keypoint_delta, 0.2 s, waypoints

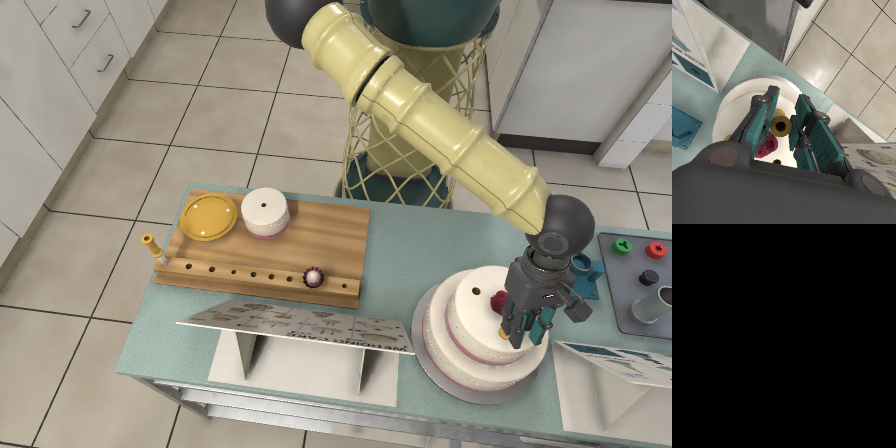R 316 718 241, 6 95 -31, -98 0 -18, 25. Camera 991, 0 84 54, 100 1 0

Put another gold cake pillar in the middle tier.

R500500500516501503483501497
